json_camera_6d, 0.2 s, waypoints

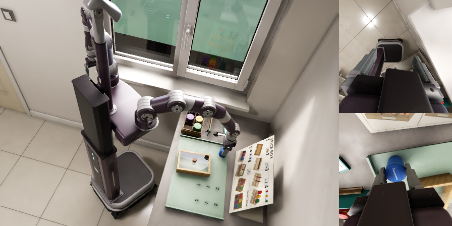R 348 236 1769, -10 63 77, -17 75 -64, 50. L -507 -281 1908, -9 63 77, 87 -33 37, 94. Base. Camera 1544, 9 -63 -77
{"right": {"position": [0.348, 0.236, 1.769], "rotation": [0.981, 0.192, -0.034, -0.169, 0.752, -0.637], "gripper": 0.050}, "left": {"position": [-0.507, -0.281, 1.908], "rotation": [-0.488, -0.703, 0.517, 0.868, -0.332, 0.369], "gripper": 0.094}, "base": [0.000, 0.000, 0.000]}

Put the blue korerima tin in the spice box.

{"right": {"position": [0.349, 0.231, 1.761], "rotation": [0.981, 0.191, -0.034, -0.169, 0.753, -0.636], "gripper": 0.040}, "left": {"position": [-0.507, -0.281, 1.908], "rotation": [-0.488, -0.703, 0.517, 0.868, -0.332, 0.368], "gripper": 0.094}, "base": [0.000, 0.000, 0.000]}
